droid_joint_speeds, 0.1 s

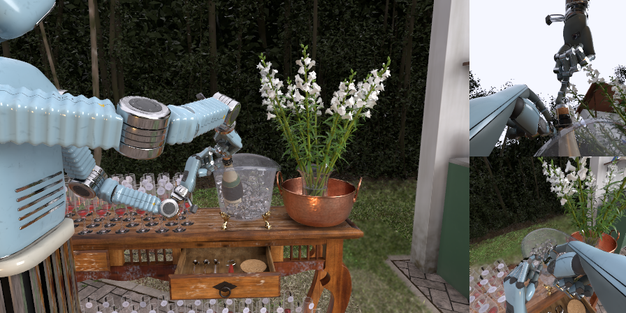R joints 85 -6 -55 48 94 -51 26, 428 389 1178, -67 29 -69, 55 81 -19, 0, tips 35 119 86, 32 167 127, 6 62 69, -10 58 62, -22 57 57. L joints -9 39 -10 87 -112 -73 144, 432 489 1128, 82 56 -7, -1 -10 -99, 0, tips 16 -73 126, 17 -107 128, 7 -69 81, -9 -63 71, -21 -61 63. Torso joints 535. Camera 487 -602 1342, 1 98 -18, 100 -1 -2

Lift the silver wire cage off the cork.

[0.00, 0.00, 0.00, 0.00, 0.00, 0.00, 0.00, 1.00, 0.000, 0.000, 0.000, 0.000, 0.000, 0.000, 0.000, 0.000, 0.000, 0.000, 0.000, 0.000, 0.000, 0.000, 0.000, 0.01, 0.00, 0.00, -0.02, 0.00, 0.00, 0.01, 1.00, 0.000, -0.050, 0.000, 0.010, 0.040, 0.000, 0.000, 0.000, 0.000, 0.000, 0.000, 0.000, 0.000, 0.000, 0.000, 0.000]
